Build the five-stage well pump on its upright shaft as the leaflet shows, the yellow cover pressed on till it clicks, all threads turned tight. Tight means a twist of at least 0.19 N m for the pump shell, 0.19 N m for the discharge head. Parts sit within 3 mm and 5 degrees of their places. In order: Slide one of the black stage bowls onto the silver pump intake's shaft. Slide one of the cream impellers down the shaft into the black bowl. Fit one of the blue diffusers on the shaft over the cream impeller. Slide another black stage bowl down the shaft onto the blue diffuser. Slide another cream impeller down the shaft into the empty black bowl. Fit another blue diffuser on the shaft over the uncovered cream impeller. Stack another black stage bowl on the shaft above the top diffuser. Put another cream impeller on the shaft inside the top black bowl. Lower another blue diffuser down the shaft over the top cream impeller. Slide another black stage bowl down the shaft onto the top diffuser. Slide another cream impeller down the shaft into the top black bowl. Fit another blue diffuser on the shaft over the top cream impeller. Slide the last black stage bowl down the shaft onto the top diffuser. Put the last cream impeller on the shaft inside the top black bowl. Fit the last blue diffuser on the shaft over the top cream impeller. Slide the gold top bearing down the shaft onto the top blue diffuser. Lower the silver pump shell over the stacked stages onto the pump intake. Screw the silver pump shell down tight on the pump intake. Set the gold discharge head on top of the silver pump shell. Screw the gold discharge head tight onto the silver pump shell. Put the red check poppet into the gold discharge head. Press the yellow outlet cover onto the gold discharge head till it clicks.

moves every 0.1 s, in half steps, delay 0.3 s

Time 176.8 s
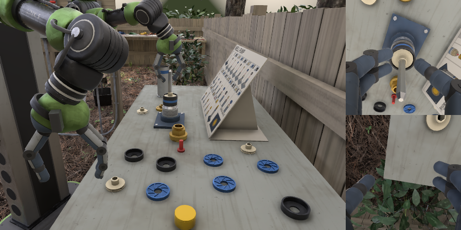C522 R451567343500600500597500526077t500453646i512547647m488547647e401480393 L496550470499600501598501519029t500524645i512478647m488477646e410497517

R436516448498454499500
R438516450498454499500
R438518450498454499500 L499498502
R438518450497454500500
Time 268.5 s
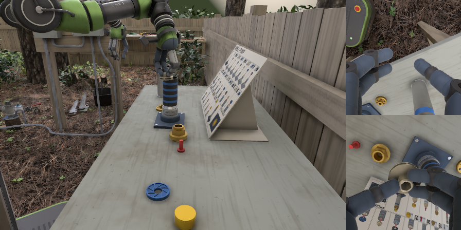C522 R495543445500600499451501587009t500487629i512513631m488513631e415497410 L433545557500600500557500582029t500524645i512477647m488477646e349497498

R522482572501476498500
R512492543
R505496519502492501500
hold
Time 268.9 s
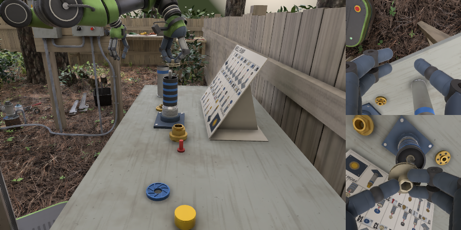C522 R501536463500600499434501575009t500487629i512513631m488513631e424494420 L433545557500600500557500582029t500524645i512477647m488477646e349497498

hold
R500498497501500498500
Rt500504499i500494496m500495497
hold
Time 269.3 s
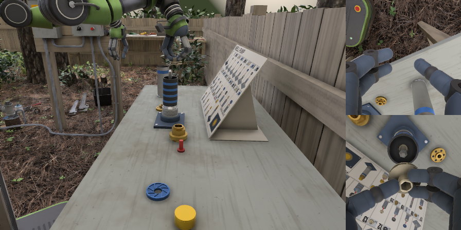C522 R503536467500600499430500571009t500487629i512513631m488513631e427493423 L433545557500600500557500582029t500524645i512477647m488477646e349497498

hold
hold
hold
R497498497
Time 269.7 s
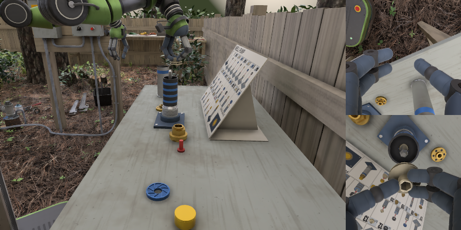C522 R503536467500600500430500571009t500487629i512513631m488513631e427493423 L433545557500600500557500582029t500524645i512477647m488477646e349497498

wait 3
R487504487502500504500
R476510478503500505500
R471514472505500507500
R473514476
R483514483503500503500
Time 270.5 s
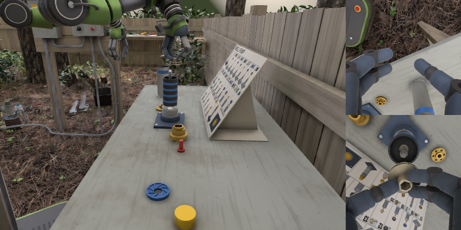C522 R502536467500600500430500572009t500487629i512513631m488513631e426493422 L433545557500600500557500582029t500524645i512477647m488477646e349497498

R491516492
R497518497
R498520499
R498520499
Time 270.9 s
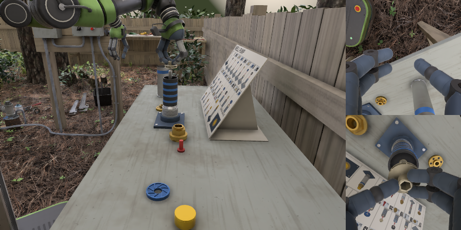C522 R498539463497600502430496571009t500487629i512513631m488513630e422495418 L433545557500600500557500582029t500524645i512477647m488477646e349497498

R498518499
R497512497
hold
hold
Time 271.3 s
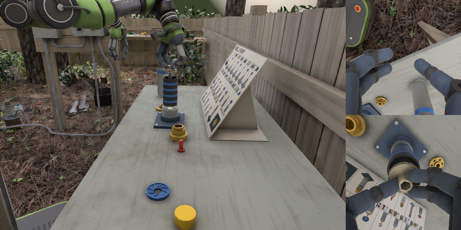C522 R498542463496600503430496571009t500487629i512513631m488513630e422495418 L433545557500600500557500582029t500524645i512477647m488477646e349497498

hold
R498520499499502502500
R498538499
R498540499497502500500
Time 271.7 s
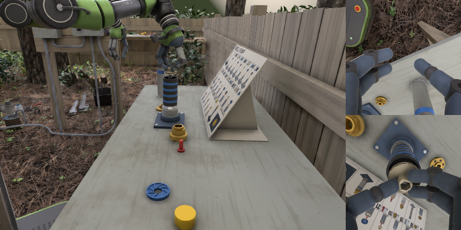C522 R498544463497600503430496571009t500487629i512513631m488513630e422495417 L433545557500600500557500582029t500524645i512477647m488477646e349497498

R497530497498498499500
R498516499500486500500
R498506499500474500500
R498502499500476500500
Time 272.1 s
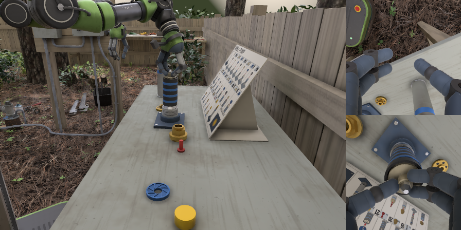C522 R498549463496600501431496572009t500487629i512513631m488513630e422495418 L433545557500600500557500582029t500524645i512477647m488477646e349497498

hold
hold
hold
R497500497t500503498i500496497m500497498
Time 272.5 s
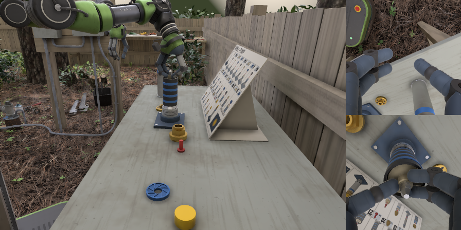C522 R498550463496600501423496564009t500487629i512513630m488512630e421495417 L433545557500600500557500582029t500524645i512477647m488477646e349497498

Rt500501499i500498499m500499499
R497498497t500499500i500501500m500501500
R497492497t500498500i500502500m500502500
R490476490t500497500i500504500m500504500
R481460479t500496500i500505500m500505500
R462472451t500488500i500512500m500513500
R448496422498498499500t500481504i500519505m500519504
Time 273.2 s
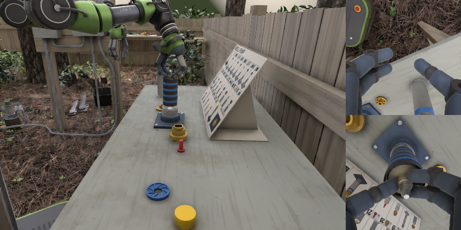C522 R498550463496600501422496563012t500485629i512514630m488514630e421495416 L433545557500600500557500582029t500524645i512477647m488477646e349497498

R447524398t500476514i500524516m500524515
R455538387t500481515m500515514
R472546382
R487548379t500496504i500503503m500504504
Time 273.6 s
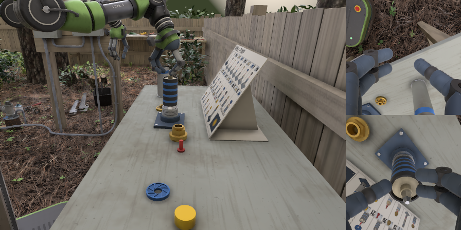C522 R494546458496600501422496563028t500477630i512522631m488522631e414497411 L433545557500600500557500582029t500524645i512477647m488477646e349497498

R501548378i500501501m500503502
R508548378
R514546378500500497500
R518542379
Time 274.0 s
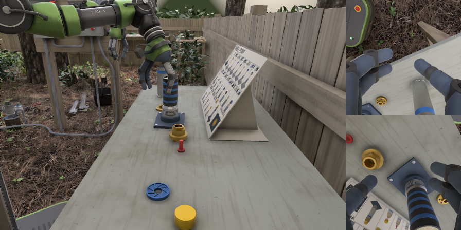C522 R487553435496600500422497562072t500455645i512544646m488542646e401497401 L433545557500600500557500582029t500524645i512477647m488477646e349497498

R521540375
R519540374497500497500
R517538375
R514538375498498496500
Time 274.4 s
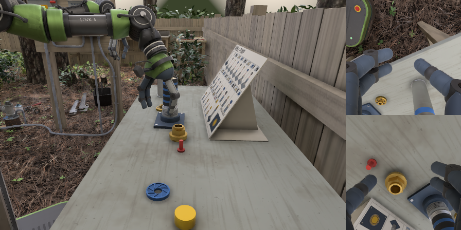C522 R489562414496600501422497562073t500454645i512545647m488545647e395497401 L433545557500600500557500582029t500524645i512477647m488477646e350497498

R509538374
R502538373
R497538374498500496500
R490540379
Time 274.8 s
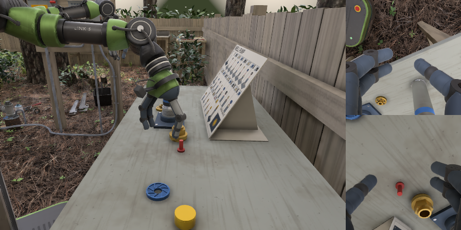C522 R493569392497600501421497562073t500454645i512545647m488545647e395497404 L433545557500600500557500582029t500524645i512477647m488477646e350497498

R485542398497498497500
R486540422497498497500
R488530454
R494514479
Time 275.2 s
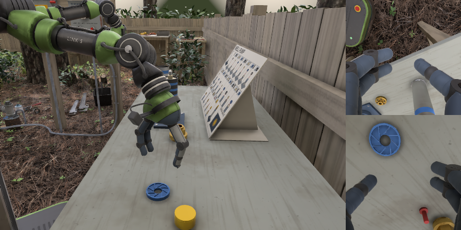C522 R492576370499600501421499561073t500454645i512545647m488545647e400497406 L433545557500600500557500582029t500524645i512477647m488477646e350497498

hold
hold
hold
hold
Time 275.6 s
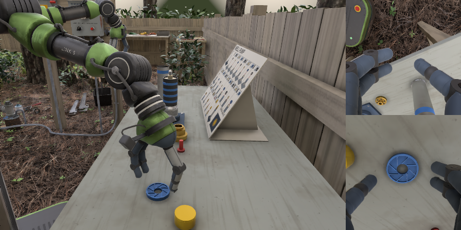C522 R491582360500600500421500561073t500454645i512545647m488545647e403497405 L433545557500600500557500582029t500524645i512477647m488477646e350497498

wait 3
R499518502t500506493i500495494m500495494
R500536503
R500544503t500505493i500495493m500495493
R500540500t500504493i500496493m500496493
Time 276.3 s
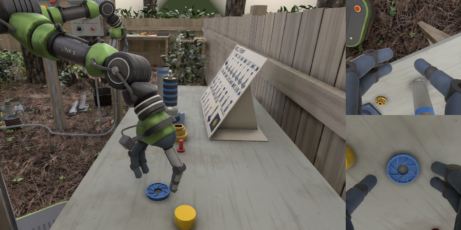C522 R491582360500600499421500561073t500455645i512544647m488544646e403497405 L433545557500600500557500582029t500524645i512477647m488477646e350497498

R500530500501500498500t500504493i500496493m500496493
R498522499t500505493i500496493m500496493
Rt500505496i500495495m500496495
Rt500505498i500495497m500495497
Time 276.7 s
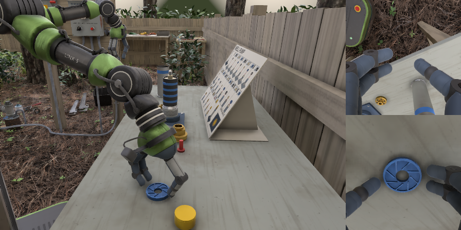C522 R491589360500600499420500561057t500463635i512536637m488536637e405497404 L433545557500600500557500582029t500524645i512477647m488477646e350497498

Rt500504499i500495499m500495499
Rt500503499i500496499
Rt500501499i500494499m500500499
Rt500503499i500498499m500499499
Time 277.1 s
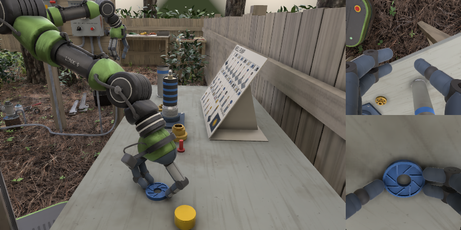C522 R491591360500600500421500561044t500469630i512530631m488530631e406497404 L433545557500600500557500582029t500524645i512477647m488477646e350497498

Rt500505498i500497499m500497499
R498498499t500505498
Rt500505498i500496498m500496499
R500494500t500506498
R500492500i500495498m500495498
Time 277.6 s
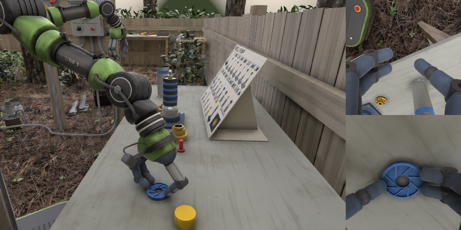C522 R491591360500600500421500561040t500471629i512528631m488529630e406497404 L433545557500600500557500582029t500524645i512477647m488477646e350497498

R499490502t500507498m500494498
R497482503i500494498
R498474506
R498464519
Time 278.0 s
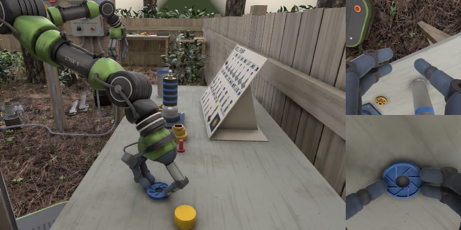C522 R491591360500600500421500561040t500472629i512528631m488529630e406497404 L433545557500600500557500582029t500524645i512477647m488477646e350497498

R499458536
R502450561
R503446585
R507442603
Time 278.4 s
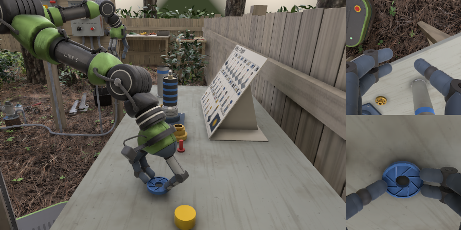C522 R491587362500600500421500561040t500472629i512528631m488528630e404497405 L433545557500600500557500582029t500524645i512477647m488477646e350497498

R505442615
R507442619
R506442620
R506444620
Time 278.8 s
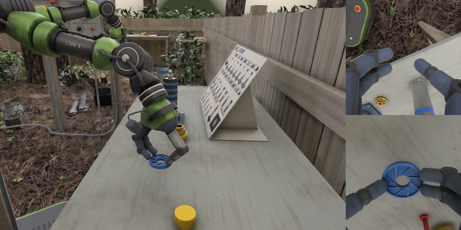C522 R492578375500600499421501561040t500472629i512528631m488528630e398497406 L433545557500600500557500582029t500524645i512477647m488477646e350497498

R506444620
R506442620
R507440619
R507438619
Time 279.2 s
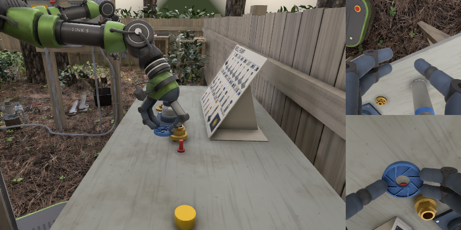C522 R493568396501600499421501561040t500472629i512528631m488528630e394497403 L433545557500600500557500582029t500524645i512477647m488477646e350497498

R507436619
R507438619
R507438619
R506440620
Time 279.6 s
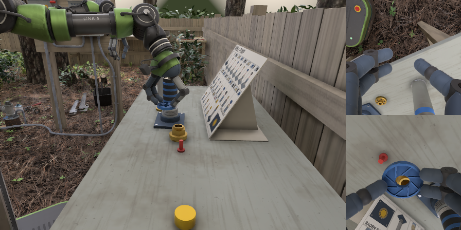C522 R495558417501600499421501561040t500472629i512528631m488528630e398497401 L433545557500600500557500582029t500524645i512477647m488477646e350497498

R504442619
R505446617
R505454612
R504470593
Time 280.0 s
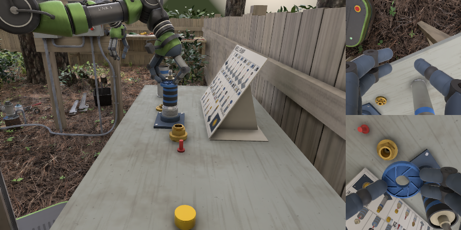C522 R496547438501600499421501561040t500472629i512528631m488528630e407497405 L433545557500600500557500582029t500524645i512477647m488477646e350497498

R503486572
R502496542
hold
R497500503
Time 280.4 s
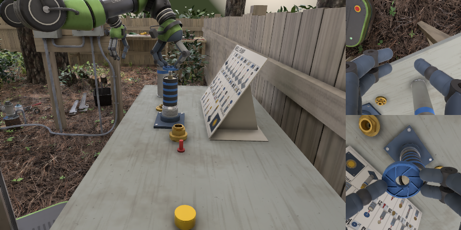C522 R497539458501600499421501561039t500472629i512528631m488528630e417496413 L433545557500600500557500582029t500524645i512477647m488477646e349497498

hold
hold
hold
hold
